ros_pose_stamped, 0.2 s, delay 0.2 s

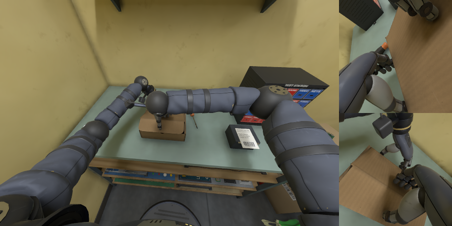R 478 92 151, -4 0 -100, 100 2 -4, 64, tips 15 7 124, 21 86 125, 3 87 125, -13 86 121, -28 89 109. L 635 113 63, 6 0 -100, -8 100 0, 80, tips 15 1 124, 21 -95 125, 3 -94 125, -12 -95 121, -28 -95 107. Base. Head 7 46. Camera 130 10 572, 69 8 -72, 12 -99 0
right_pose: {position: {x: 0.4776, y: 0.0917, z: 0.1512}, orientation: {x: -0.702, y: -0.712, z: 0.014, w: 0.012}}
right_gripper: {position: 0.0640}
right_thumb: {thumb_x: 0.0148, thumb_y: 0.0073, thumb_z: 0.1244}
right_index: {index_x: 0.0212, index_y: 0.0860, index_z: 0.1253}
right_middle: {middle_x: 0.0034, middle_y: 0.0866, middle_z: 0.1253}
right_ring: {ring_x: -0.0128, ring_y: 0.0865, ring_z: 0.1214}
right_little: {little_x: -0.0276, little_y: 0.0888, little_z: 0.1090}
left_pose: {position: {x: 0.6350, y: 0.1134, z: 0.0629}, orientation: {x: -0.038, y: 0.999, z: 0.000, w: 0.029}}
left_gripper: {position: 0.0802}
left_thumb: {thumb_x: 0.0152, thumb_y: 0.0008, thumb_z: 0.1241}
left_index: {index_x: 0.0211, index_y: -0.0946, index_z: 0.1254}
left_middle: {middle_x: 0.0035, middle_y: -0.0942, middle_z: 0.1250}
left_ring: {ring_x: -0.0123, ring_y: -0.0949, ring_z: 0.1212}
left_little: {little_x: -0.0279, little_y: -0.0953, little_z: 0.1069}
base: {forward: 0.0000, left: 0.0000, turn_left: 0.000}
head: {pan: 0.120, tilt: 0.800}

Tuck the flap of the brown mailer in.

right_pose: {position: {x: 0.4811, y: 0.0917, z: 0.1452}, orientation: {x: -0.702, y: -0.712, z: -0.017, w: -0.018}}
right_gripper: {position: 0.0635}
right_thumb: {thumb_x: 0.0147, thumb_y: 0.0079, thumb_z: 0.1244}
right_index: {index_x: 0.0212, index_y: 0.0862, index_z: 0.1253}
right_middle: {middle_x: 0.0044, middle_y: 0.0866, middle_z: 0.1253}
left_pose: {position: {x: 0.6344, y: 0.1129, z: 0.0634}, orientation: {x: -0.038, y: 0.999, z: 0.000, w: 0.028}}
left_gripper: {position: 0.0804}
left_thumb: {thumb_x: 0.0151, thumb_y: 0.0015, thumb_z: 0.1243}
left_index: {index_x: 0.0214, index_y: -0.0947, index_z: 0.1254}
left_middle: {middle_x: 0.0036, middle_y: -0.0945, middle_z: 0.1251}
left_ring: {ring_x: -0.0122, ring_y: -0.0957, ring_z: 0.1211}
left_little: {little_x: -0.0278, little_y: -0.0956, little_z: 0.1069}
